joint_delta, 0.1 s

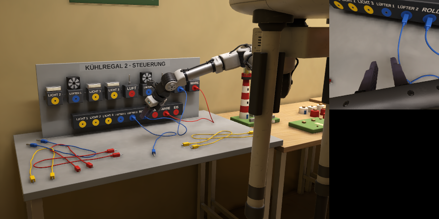R joints 35 101 -106 106 61 -45 60, 830 201 117, 55 31 -77, 48 -88 -1, 28. Torso joints 683. Base. Camera -535 809 508, 86 -45 -24, -46 -89 0

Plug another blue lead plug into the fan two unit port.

R529519482505620609290500 T499 B500500500
